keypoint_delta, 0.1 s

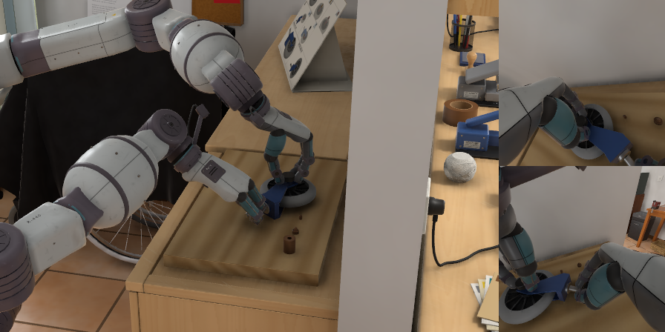R 10 856 1517, 44 82 36, 63 0 -77, 4, tips 22 44 153, 30 67 154, 6 70 154. L 87 827 1614, -1 100 1, -91 -1 -42, 20, tips 22 -38 152, 30 -79 154, 6 -79 153. Camera 916, 0 45 90, 100 0 0

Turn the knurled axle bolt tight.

R500500500503501496497501503t500512496i499494497m500495498 L498499503513500513490500480t503468487i499522492m500511496
